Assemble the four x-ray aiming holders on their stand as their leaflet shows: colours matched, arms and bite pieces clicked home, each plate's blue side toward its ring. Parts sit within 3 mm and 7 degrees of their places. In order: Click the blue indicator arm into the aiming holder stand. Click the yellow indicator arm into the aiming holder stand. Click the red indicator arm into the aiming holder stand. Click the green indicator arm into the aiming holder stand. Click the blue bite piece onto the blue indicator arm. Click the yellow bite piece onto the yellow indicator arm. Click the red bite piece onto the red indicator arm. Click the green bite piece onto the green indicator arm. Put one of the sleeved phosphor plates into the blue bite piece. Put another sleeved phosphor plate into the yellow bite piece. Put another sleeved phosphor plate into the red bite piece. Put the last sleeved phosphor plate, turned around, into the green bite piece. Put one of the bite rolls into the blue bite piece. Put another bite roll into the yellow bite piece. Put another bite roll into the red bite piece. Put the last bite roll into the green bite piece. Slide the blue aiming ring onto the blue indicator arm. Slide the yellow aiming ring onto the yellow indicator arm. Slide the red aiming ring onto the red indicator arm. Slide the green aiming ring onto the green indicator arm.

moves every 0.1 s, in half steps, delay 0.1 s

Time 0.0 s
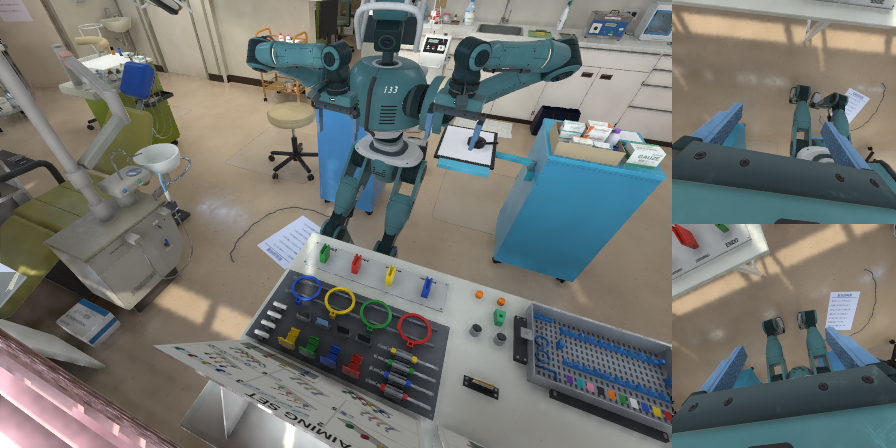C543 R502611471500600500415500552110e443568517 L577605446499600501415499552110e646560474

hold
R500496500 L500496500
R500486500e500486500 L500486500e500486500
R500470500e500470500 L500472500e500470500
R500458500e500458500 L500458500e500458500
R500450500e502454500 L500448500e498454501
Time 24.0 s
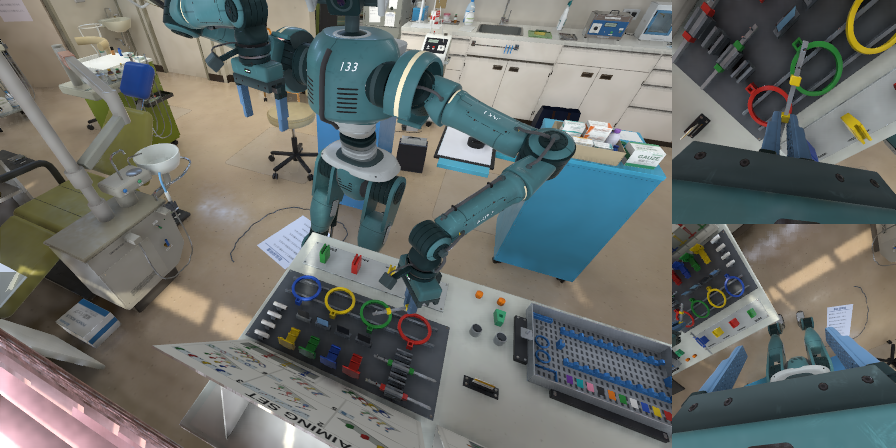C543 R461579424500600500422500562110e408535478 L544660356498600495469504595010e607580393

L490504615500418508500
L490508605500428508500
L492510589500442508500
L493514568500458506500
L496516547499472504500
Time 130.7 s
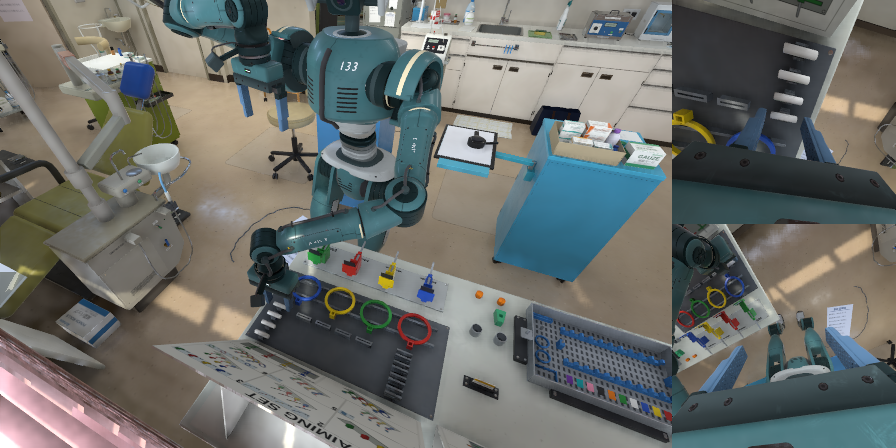C543 R461579424500600500422500562110e408535478 L465673363501600501409500540049e536601378

L500510500500498502500
hold
hold
L500500500500500500460
L500500500500500500460
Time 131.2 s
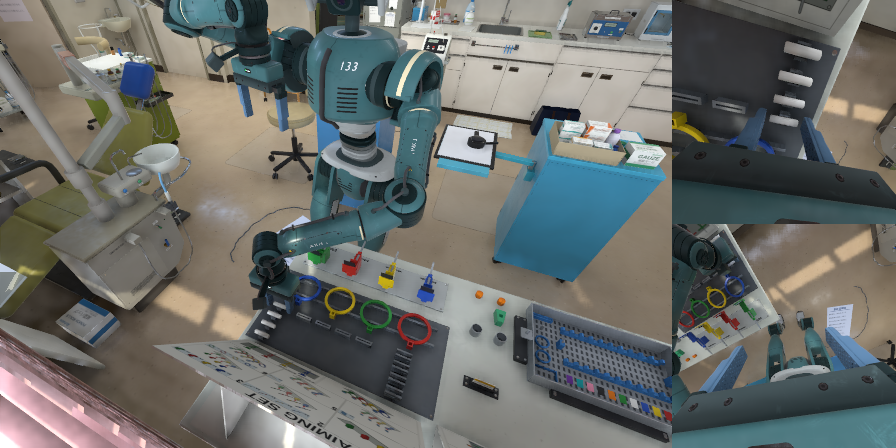C543 R461579424500600500422500562110e408535478 L465675363500600501408500540049e537602378

L500500500500500500460
L500500500500500500462
hold
hold
L504486501
L512470501
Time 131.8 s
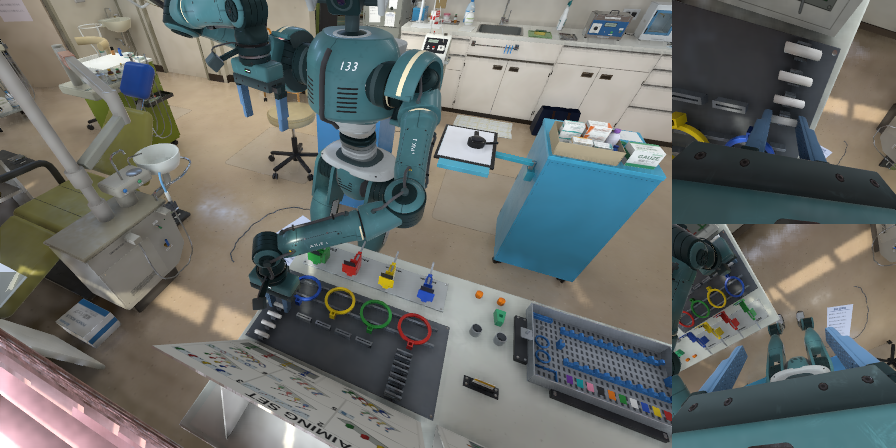C543 R461579424500600500422500562110e408535478 L465675363500600501408500540034e537602378

L531456502
L553450503
L579446506
L597446506e602466487
L608450507e609462494
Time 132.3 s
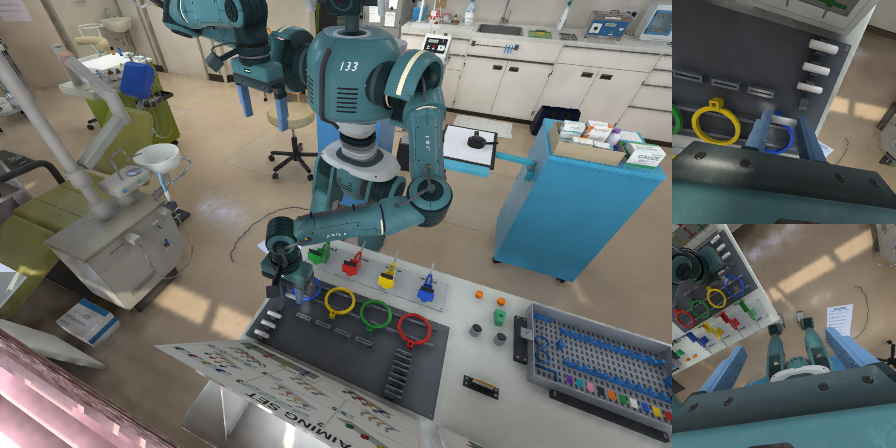C543 R461579424500600500422500562110e408535478 L476664364500600500408500540034e550597374

L612454508
L613460510
L615464510
L615466509
L618470507
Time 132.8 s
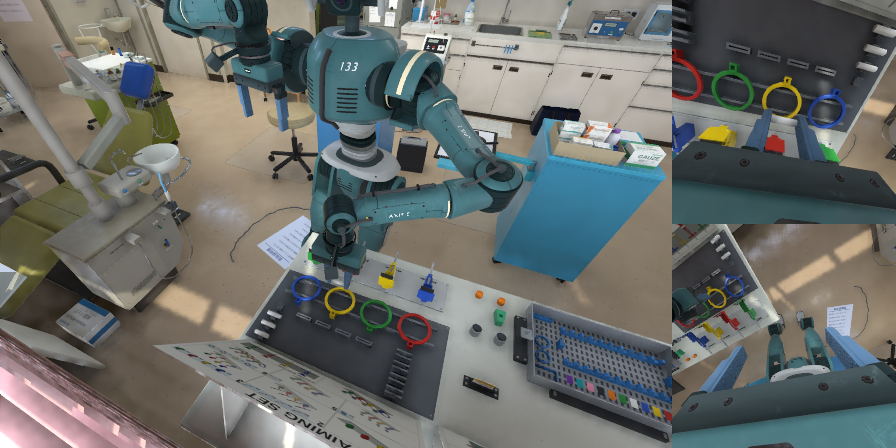C543 R461579424500600500422500562110e408535478 L506652365500600500408500540034e580588377

L620476508
L621482510
L619492510
L615502509
L603518508
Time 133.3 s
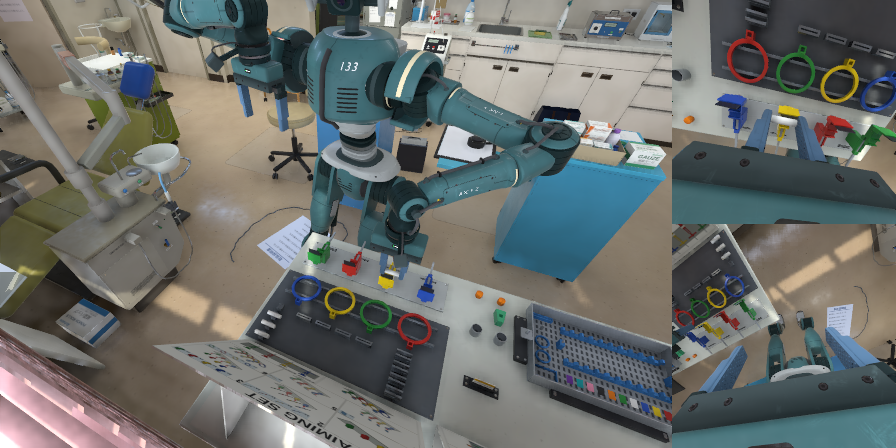C543 R461579424500600500422500562110e408535478 L537646367499600501408499540034e607576392

L585534507
L559544503
L537544501
L518534501
L510522501
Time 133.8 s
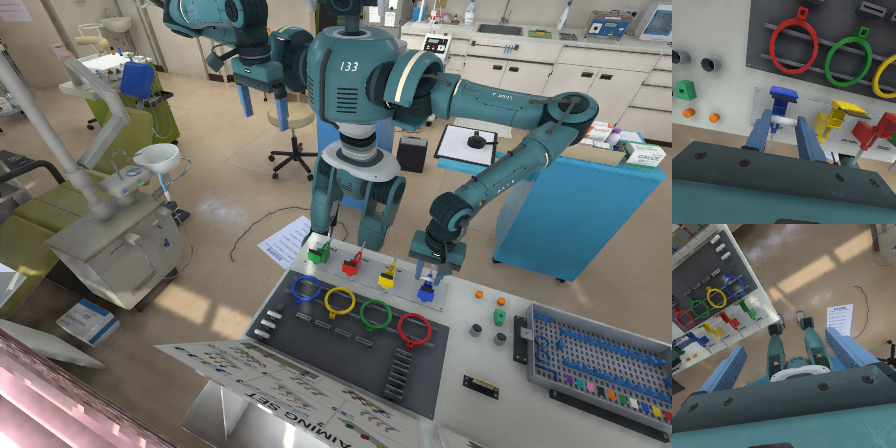C543 R461579424500600500422500562110e408535478 L557655369499600501408499539034e616568403

L504512501
L500508500
hold
L500500500
hold
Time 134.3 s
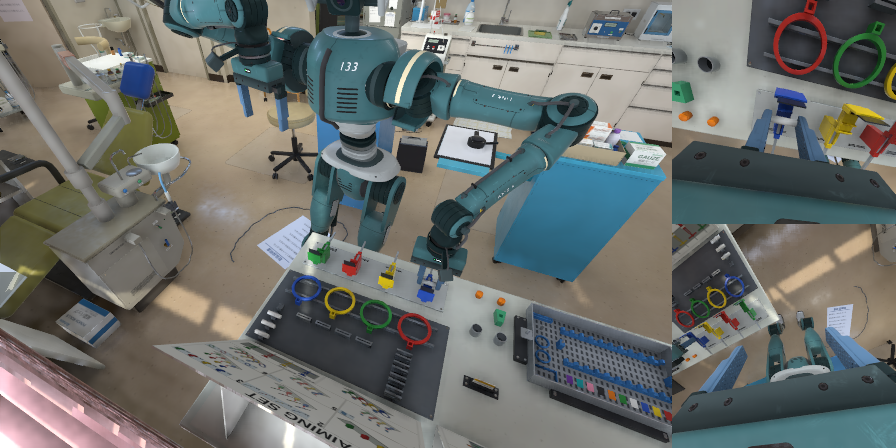C543 R461579424500600500422500562110e408535478 L558658369500600501408499539034e616568402

hold
hold
L500506500
L500514498
L500516498
L500514500498500500512
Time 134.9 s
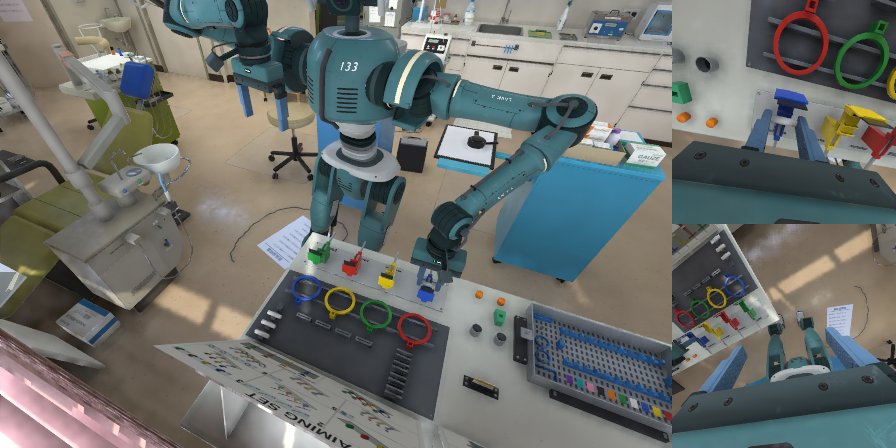C543 R461579424500600500422500562110e408535478 L558660369500600501408499539034e616569402

L500508500
hold
hold
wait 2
L500486500
L498470500
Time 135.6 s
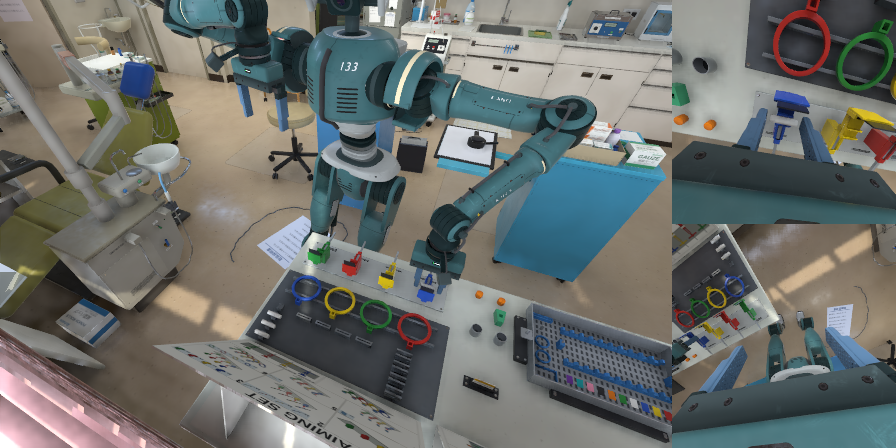C543 R461579424500600500422500562110e408535478 L558662369500600500408500539046e615569401

L488452499
L476442498500500500503
L456446495
L436456490
L417472487
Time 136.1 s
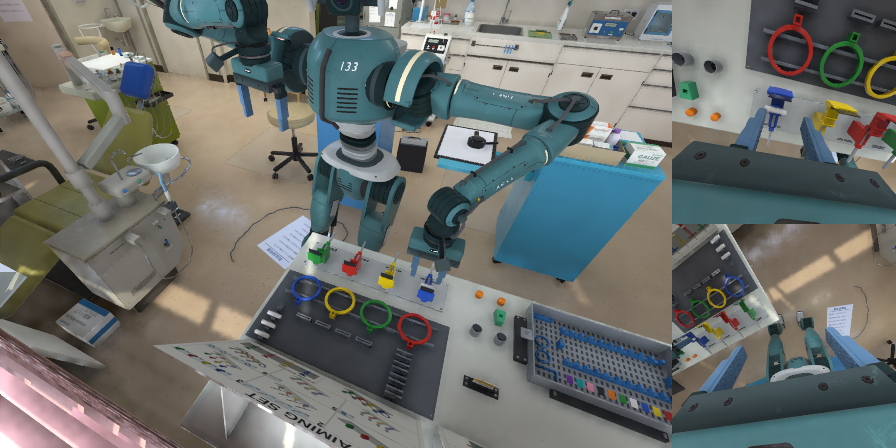C543 R461579425500600500422500562110e408535478 L553649368500600500408500539049e616568402

L401486485
L390498485e424546427
L388508486
L388516484
L388524484500500500500
